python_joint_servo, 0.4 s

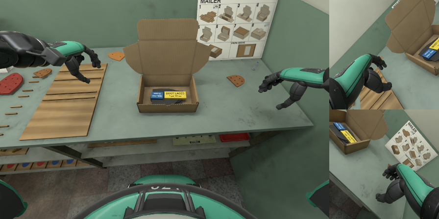R joints 26 124 -38 131 106 -22 3, 389 -361 149, 0 1 -100, 95 30 0, 60, tips 15 9 124, 21 85 126, 4 84 125, -13 85 122, -27 87 109. L joints 16 82 -6 133 61 -56 35, 465 248 193, 20 -6 -98, -94 26 -20, 50, tips 15 -14 125, 23 -79 125, 6 -79 125, -10 -40 66, -21 -39 60. Torso joints 258. Base. Head 0 50. Camera 124 -3 478, 55 0 -84, 0 -100 0
right.servo_j([0.447, 2.172, -0.661, 2.288, 1.844, -0.386, 0.054])
right.gripper.move(0.060)
right.move_thumb(0.015, 0.009, 0.124)
right.move_index(0.021, 0.085, 0.126)
right.move_middle(0.004, 0.084, 0.125)
right.move_ring(-0.013, 0.085, 0.122)
right.move_little(-0.027, 0.087, 0.109)
left.servo_j([0.279, 1.425, -0.108, 2.330, 1.060, -0.976, 0.611])
left.gripper.move(0.050)
left.move_thumb(0.015, -0.014, 0.125)
left.move_index(0.023, -0.079, 0.125)
left.move_middle(0.006, -0.079, 0.125)
left.move_ring(-0.010, -0.040, 0.066)
left.move_little(-0.021, -0.039, 0.060)
torso.move(0.258)
base.move(0.000, 0.000, 0.000)
head.move(0.000, 0.878)

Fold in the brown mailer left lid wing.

right.servo_j([0.445, 2.173, -0.658, 2.289, 1.841, -0.385, 0.059])
right.move_thumb(0.015, 0.010, 0.124)
right.move_index(0.020, 0.084, 0.126)
right.move_middle(0.004, 0.085, 0.125)
left.servo_j([0.276, 1.428, -0.106, 2.328, 1.062, -0.973, 0.611])
left.move_index(0.024, -0.079, 0.125)
left.move_ring(-0.010, -0.041, 0.065)
base.move(0.006, -0.021, 0.018)
head.move(-0.001, 0.877)
